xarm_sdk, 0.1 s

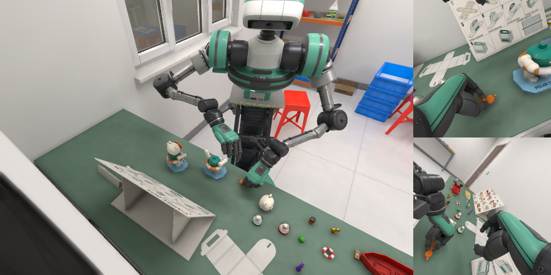R 464 -79 1037, 32 19 -93, 63 69 36, 18, tips 15 24 124, 15 70 125, 6 43 74, -10 40 66, -22 39 59. L 437 -15 845, -10 -30 -95, -91 41 -3, 0, tips 15 -38 124, 16 -55 125, 7 -45 63, -10 -42 56, -22 -42 51. Base. Camera 982 -60 1619, -71 -16 -68, -20 98 -2
right.set_servo_cartesian([464.1, -78.5, 1036.8, 158.9, 5.7, 135.1])
right.set_gripper_position(157)
right.move_thumb(14.6, 24.1, 124.1)
right.move_index(15.3, 70.4, 125.4)
right.move_middle(5.9, 43.3, 74.0)
right.move_ring(-9.9, 40.1, 65.9)
right.move_little(-21.6, 38.8, 59.5)
left.set_servo_cartesian([437.3, -14.9, 844.8, -178.1, -18.4, -114.6])
left.set_gripper_position(0)
left.move_thumb(15.5, -38.3, 124.2)
left.move_index(16.1, -55.1, 125.3)
left.move_middle(6.7, -45.3, 63.2)
left.move_ring(-9.7, -42.2, 56.0)
left.move_little(-21.9, -41.9, 50.8)
base.move(0.0, 0.0, 0.0)

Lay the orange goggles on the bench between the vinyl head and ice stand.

right.set_servo_cartesian([464.2, -78.5, 1036.8, 158.9, 5.7, 135.1])
right.set_gripper_position(158)
right.move_thumb(14.5, 24.1, 123.9)
right.move_index(15.1, 69.9, 125.3)
right.move_middle(5.8, 43.7, 73.6)
right.move_ring(-9.9, 40.2, 65.5)
right.move_little(-21.1, 39.3, 59.1)
left.set_servo_cartesian([437.6, -15.0, 838.5, -177.4, -18.7, -114.8])
left.move_thumb(17.5, -50.5, 120.1)
left.move_index(18.0, -43.0, 120.7)
left.move_middle(6.7, -45.3, 63.0)
left.move_ring(-9.8, -42.4, 55.9)
left.move_little(-21.3, -41.1, 51.5)
base.move(0.0, -0.1, 0.0)
